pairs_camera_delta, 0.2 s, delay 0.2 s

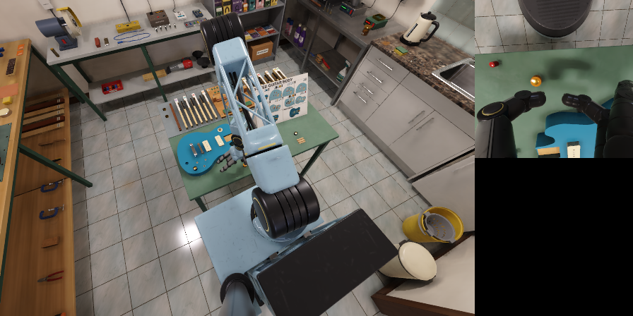R 9 24 1187, -4 50 86, -95 26 -19, 27, tips 0 -26 158, 30 119 162, 0 24 160, -30 124 157. Camera 1111, 0 -49 -87

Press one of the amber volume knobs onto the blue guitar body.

position x=+39 y=+12 z=+36 rotation rx=+0.1 ry=+0.3 rz=-0.1 grip=+1 thumb thumb_x=+0 thumb_y=+0 thumb_z=+0 index index_x=+0 index_y=+2 index_z=-3 middle middle_x=+0 middle_y=+0 middle_z=+0 ring ring_x=+0 ring_y=+0 ring_z=+0
